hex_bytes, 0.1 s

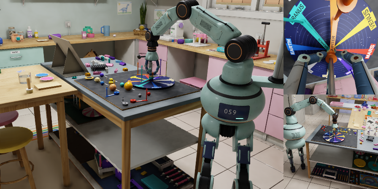R 77 489 1815, 0 100 0, 24 0 97, 27, tips 0 -20 146, 18 12 146, -19 12 147. Base. Camera 1331, 1 34 94, 100 -2 0

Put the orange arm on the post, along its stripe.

802807802800800800C858007EA80081E80F8027E3810802800800800
